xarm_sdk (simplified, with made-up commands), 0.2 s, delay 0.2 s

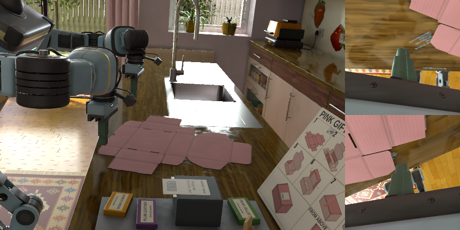R 420 -150 849, 0 0 -100, -24 -97 0, 0. L 484 249 875, -1 0 -100, -18 -98 1, 0. Base. Camera 542 -1144 1270, 6 95 -32, 100 -5 7
right.set_servo_cartesian([419.7, -149.7, 849.0, -179.9, -0.2, -14.0])
right.set_gripper_position(0)
left.set_servo_cartesian([484.2, 249.2, 874.9, 179.6, 0.5, -10.5])
left.set_gripper_position(0)
base.move(0.0, 0.0, 0.0)

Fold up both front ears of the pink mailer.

right.set_servo_cartesian([419.6, -149.8, 846.4, -179.8, -0.3, -14.0])
right.set_gripper_position(4)
left.set_servo_cartesian([501.2, 192.6, 844.8, 179.5, 0.3, -13.9])
base.move(-0.1, -0.2, 0.0)
